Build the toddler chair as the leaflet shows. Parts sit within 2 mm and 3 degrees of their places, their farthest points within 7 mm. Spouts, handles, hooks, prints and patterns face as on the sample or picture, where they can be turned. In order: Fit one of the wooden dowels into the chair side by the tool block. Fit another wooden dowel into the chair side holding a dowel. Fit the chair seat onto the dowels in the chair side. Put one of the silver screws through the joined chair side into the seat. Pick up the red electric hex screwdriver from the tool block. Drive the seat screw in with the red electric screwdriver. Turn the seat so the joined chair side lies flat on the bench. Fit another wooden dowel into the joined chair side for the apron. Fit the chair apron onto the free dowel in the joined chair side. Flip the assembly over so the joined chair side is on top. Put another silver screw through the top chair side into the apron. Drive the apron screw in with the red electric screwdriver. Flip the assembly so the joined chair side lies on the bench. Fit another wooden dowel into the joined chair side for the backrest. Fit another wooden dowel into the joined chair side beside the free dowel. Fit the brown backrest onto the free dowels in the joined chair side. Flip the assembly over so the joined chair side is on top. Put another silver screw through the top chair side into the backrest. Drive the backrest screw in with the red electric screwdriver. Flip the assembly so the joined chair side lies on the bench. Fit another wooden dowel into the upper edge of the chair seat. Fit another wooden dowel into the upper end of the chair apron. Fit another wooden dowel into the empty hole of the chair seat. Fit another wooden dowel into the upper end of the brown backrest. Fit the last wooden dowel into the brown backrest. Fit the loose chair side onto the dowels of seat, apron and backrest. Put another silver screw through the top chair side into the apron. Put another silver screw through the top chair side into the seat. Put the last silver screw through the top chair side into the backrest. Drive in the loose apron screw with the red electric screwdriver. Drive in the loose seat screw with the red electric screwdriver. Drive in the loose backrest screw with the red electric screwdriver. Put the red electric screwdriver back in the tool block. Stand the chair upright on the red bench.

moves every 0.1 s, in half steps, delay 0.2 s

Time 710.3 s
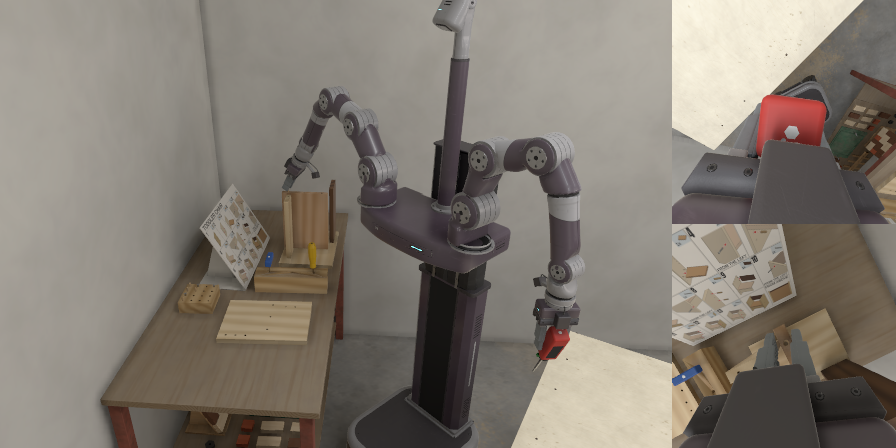C527 R449714750458588523538494592020e498611699 L636725515500600500400500498046e621603537

R503498499
hold
hold
hold
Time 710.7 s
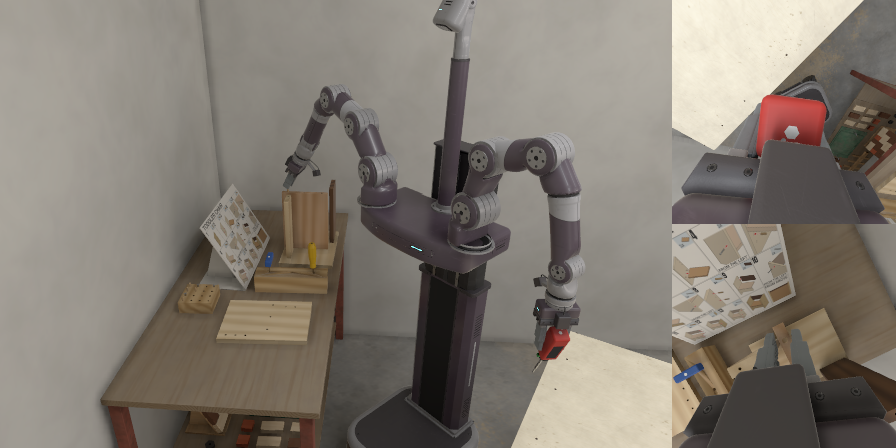C527 R450712750458588523538494592020e499610699 L636725515500600500400500498046e621603537

R498498499501500498480
hold
R499500497
hold
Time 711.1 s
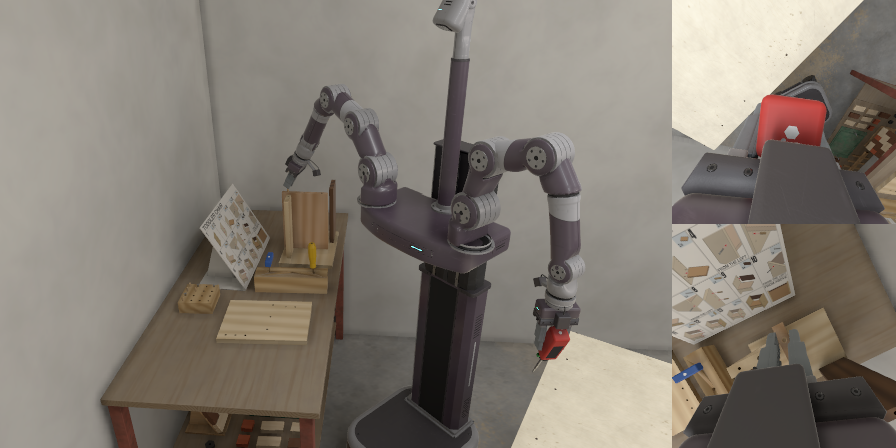C527 R450712751459588523538494592015e499610699 L636725515500600500400500498046e621603537

hold
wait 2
R500502500
R500508500
R498512499
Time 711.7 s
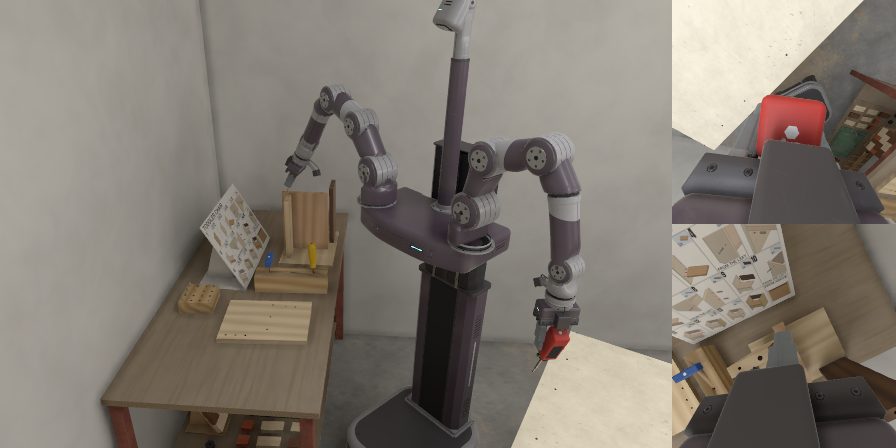C527 R450712750459588523538493592000e499610699 L636725515500600500400500498046e621603537

R498512499
R497512501
R497514501
R497520501
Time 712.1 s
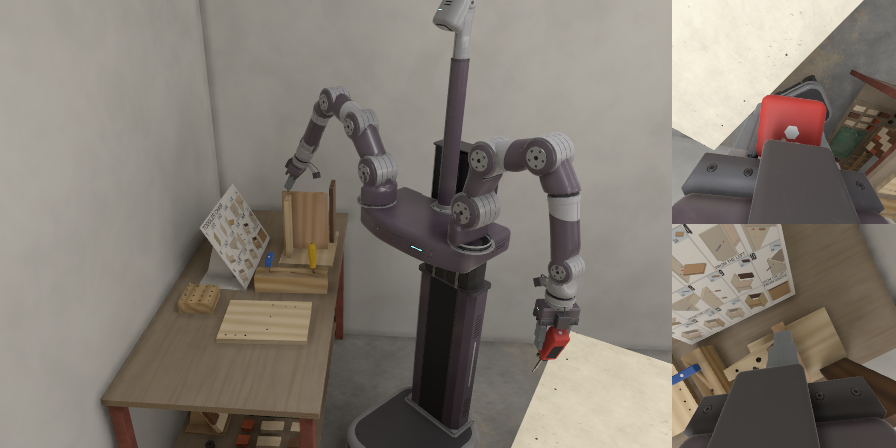C527 R450715750459588523538493592000e499612699 L636725515500600500400500498046e621603537

R497526501498500499500
R494528501
R494528501
R494528501
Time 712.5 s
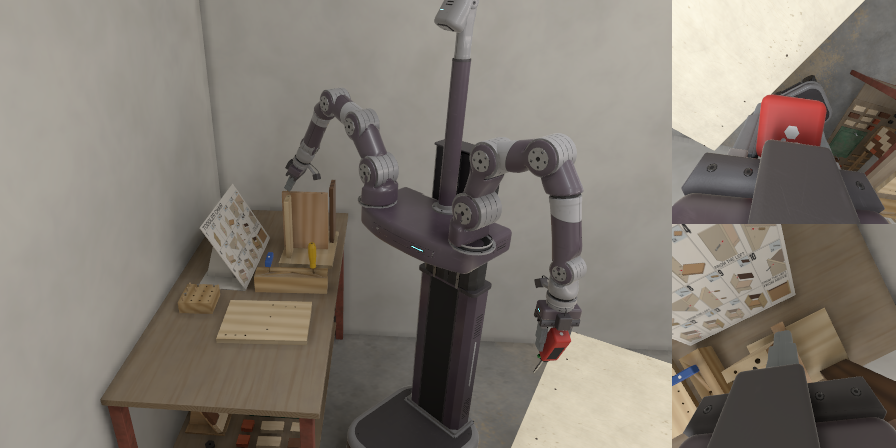C527 R450716750458588524538493592000e498613700 L637725515500600500400500498046e621603536

hold
hold
R494522501
R496516499
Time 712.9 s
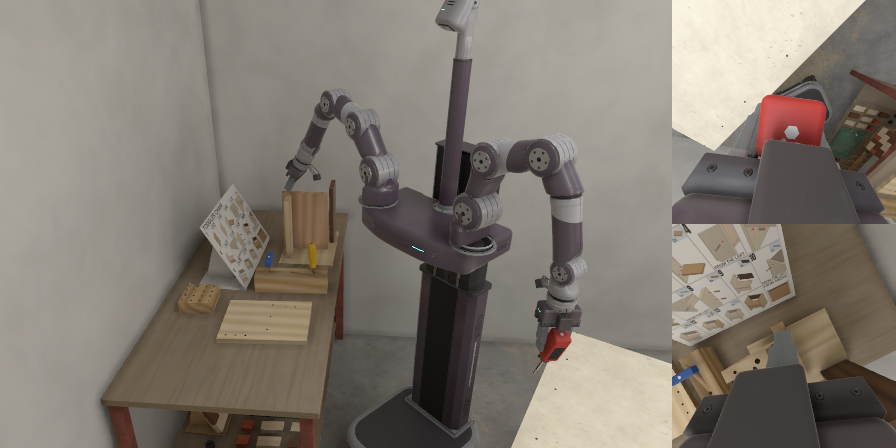C527 R450716750458587524538493592000e498614700 L637726515500600500400500498046e621603537

R497500501
R498480499
R498448499
R502424497
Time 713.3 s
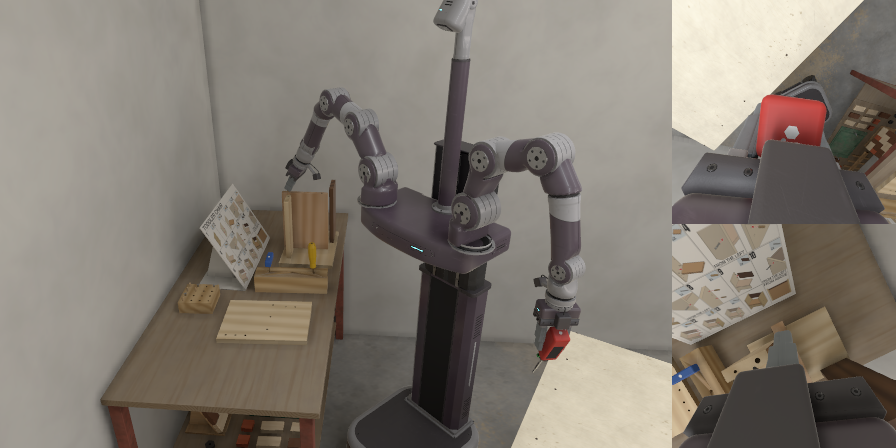C527 R450716750459588523538494592000e498613700 L636725515500600500400500498046e621603537

R503410495
R502402497
R501408498
R500422500
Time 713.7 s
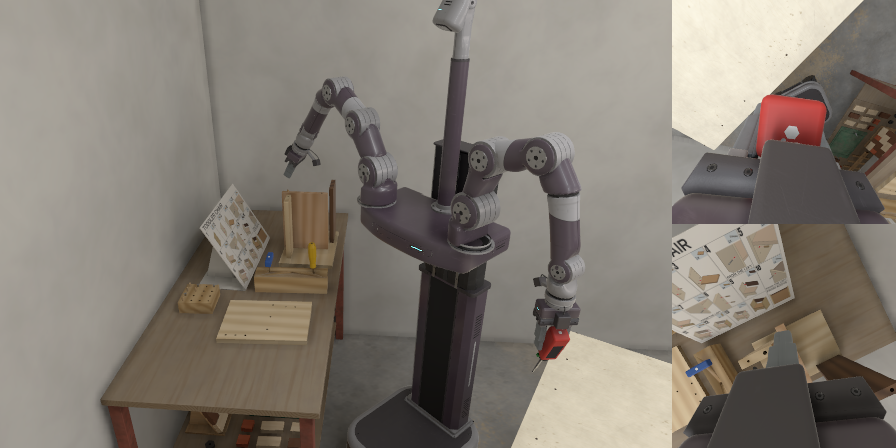C527 R450702750459588523538494592000e501603695 L636725515500600500400500498046e621603537

R500444500
R500464500
R499484502
hold
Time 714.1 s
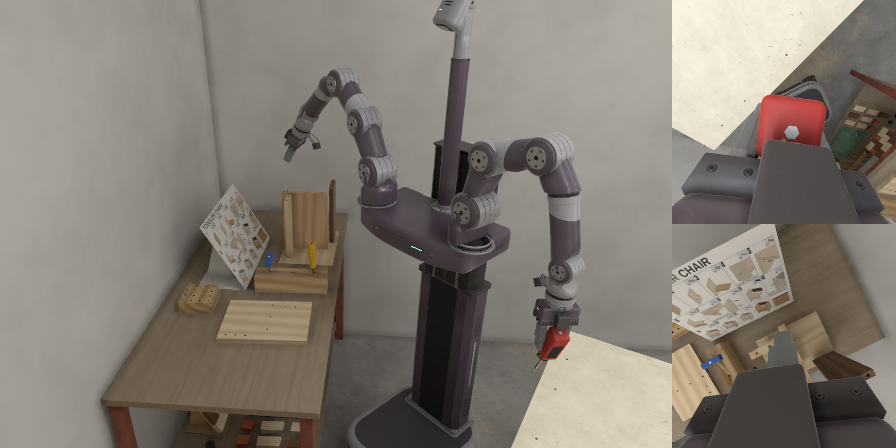C527 R451684750459588523538494592000e505594690 L636725515500600500400500498046e621603537

R498500499
hold
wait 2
R500504500 L498502499
R500516500e499514502 L498514499e499516502
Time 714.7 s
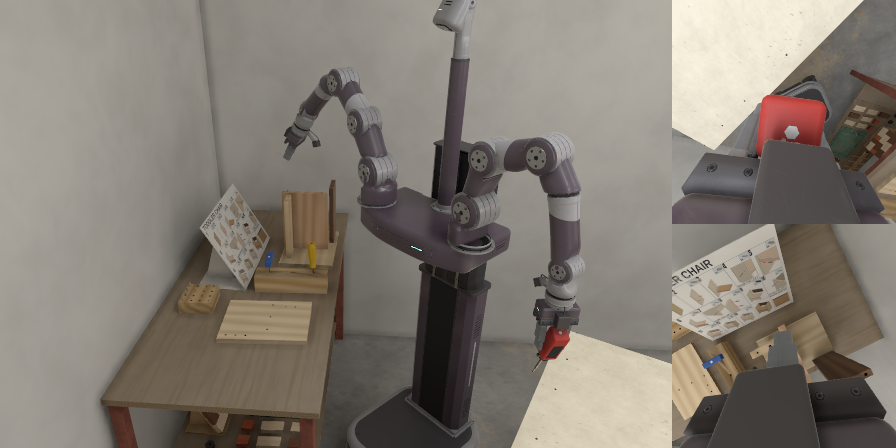C527 R450683750459588523538494592000e506594689 L636725515500600500400500498046e621603537

R498532499e498528503 L500530500e500532500
R498542499e497536505 L501540498e503540495
R498536499e499532502 L498536499e502534497
R499528497e499530497 L498528499e497528501
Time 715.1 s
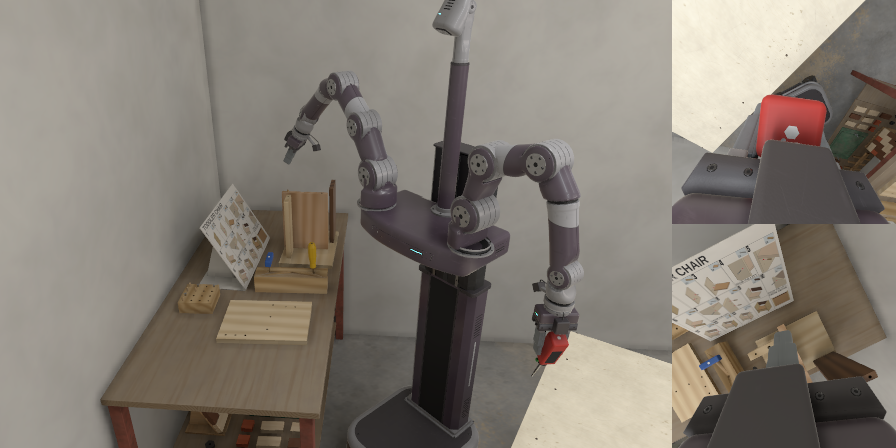C527 R450688750459588523538494592000e505597690 L636730515500600500400500498046e621607536

R499530497e500530500 L501528498e498530503
R500528500e500530500 L500526500e499528502
R500526500e500530500 L500524500e500526500
R500528500e500530500 L499526497e499528502
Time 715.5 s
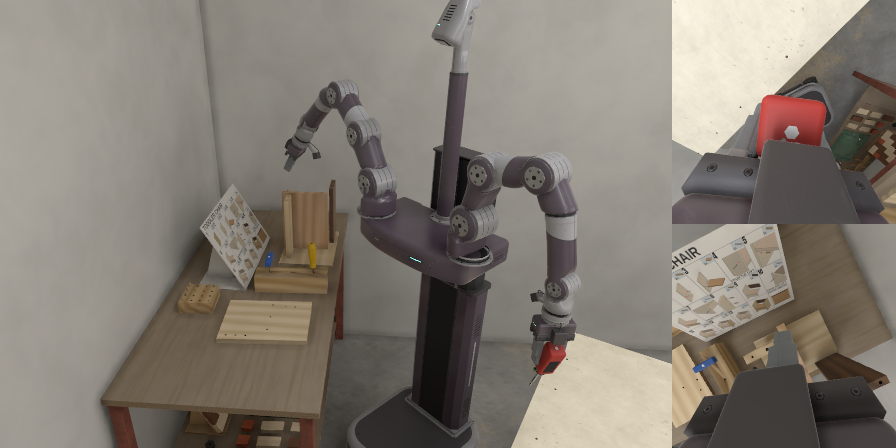C527 R450696750459588523538494592000e505604690 L636738515500600500400500498046e621614536

R498520499e501528496 L498520499e494524506
Re502516497 Le494510508
hold
hold
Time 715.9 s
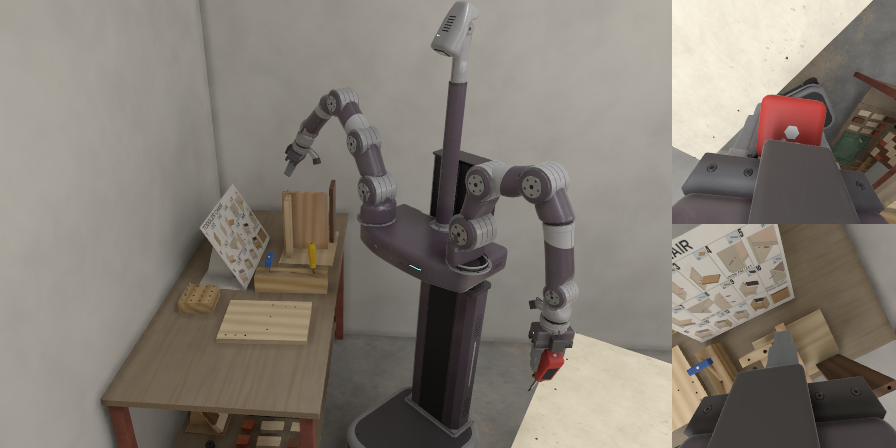C527 R450700750459588523538494592000e505611690 L636743515500600500400500498046e621620536

R501502498
hold
R498496496
R493488493
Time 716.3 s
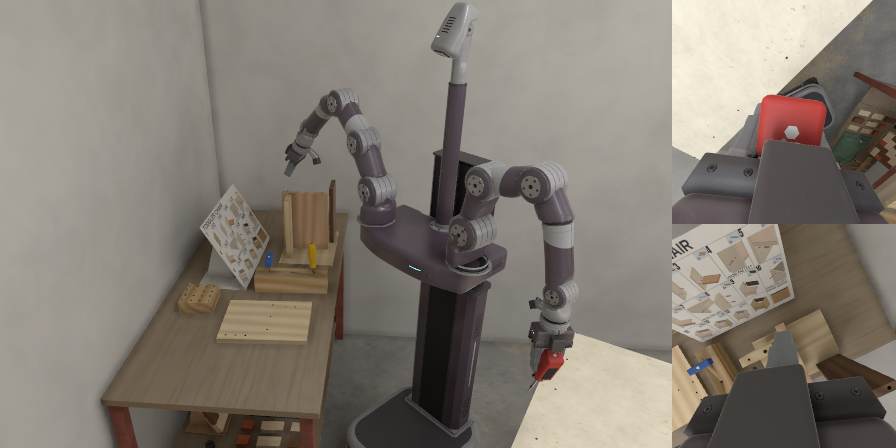C527 R450700750459588523538494592000e505611689 L636743515500600500400500498046e621620537

R485480483500498500500
R472472467500496500500
R457468450498494499521
R443470431497494501500
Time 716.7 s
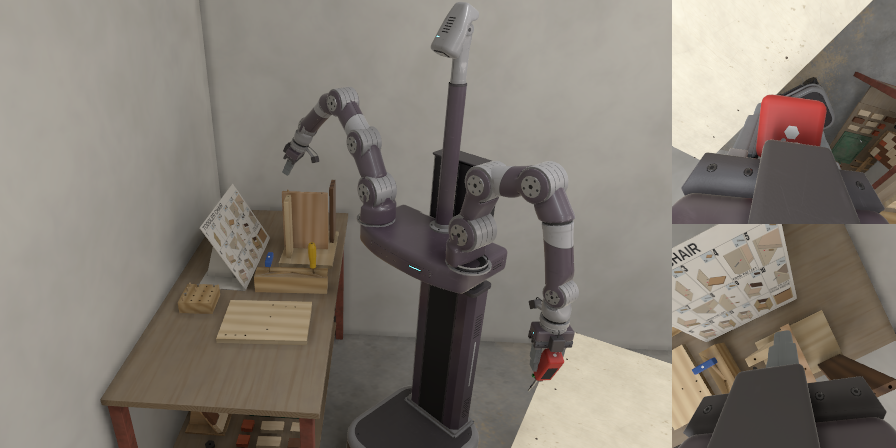C527 R448697748458588522537494593000e505610688 L636743515500600500400500498046e621620537

R433476420499492502500
R428482416499490502500
R427488415497490501500
R427494415497490501500
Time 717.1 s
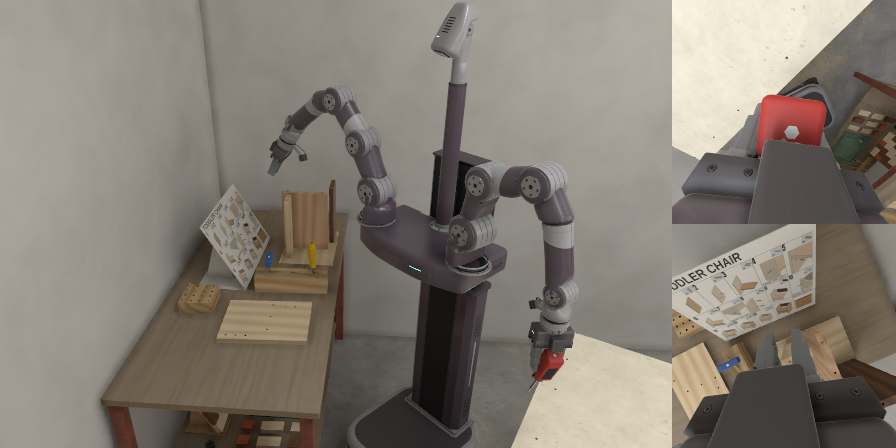C527 R435691733457588520532494595021e502606680 L636743515500600500400500498046e621620537

R427498415499490502500
R426500412498490503500
R426500412496492502500
R426500412497492501500
